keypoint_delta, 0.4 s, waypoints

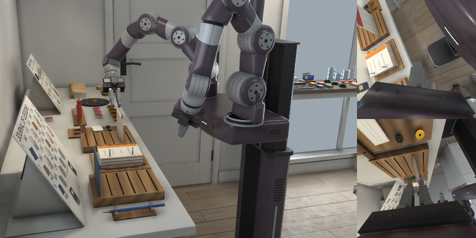R -259 419 1614, 20 71 -68, 96 0 29, 17. L 24 420 1254, -18 85 49, 89 35 -28, 0. Base. Camera 1426, 1 28 96, 100 -3 0

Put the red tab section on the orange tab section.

R510529473499500499499500499 L500500500504502498496498501 B500500500
